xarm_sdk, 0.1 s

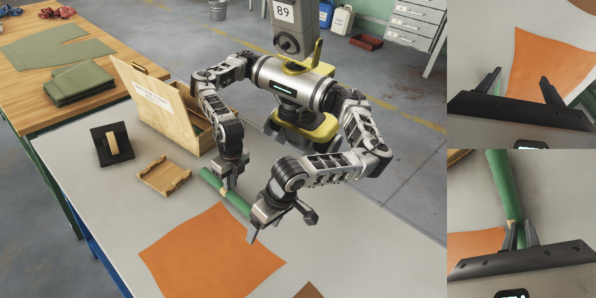R 484 79 40, 0 0 -100, -99 12 0, 17. L 581 272 87, 12 -15 -98, 98 -12 13, 80. Base. Camera 1009 524 780, -56 -51 -66, -67 74 0
right.set_servo_cartesian([484.4, 79.1, 39.6, -180.0, 0.1, -96.9])
right.set_gripper_position(134)
left.set_servo_cartesian([580.9, 272.5, 86.6, 172.2, 7.7, 82.1])
left.set_gripper_position(616)
base.move(0.0, 0.0, 0.0)

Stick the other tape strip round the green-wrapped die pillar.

right.set_servo_cartesian([491.7, 78.3, 36.6, -180.0, 0.0, -96.8])
left.set_servo_cartesian([581.2, 272.4, 86.4, 172.2, 7.7, 82.1])
base.move(0.0, -0.1, 0.0)
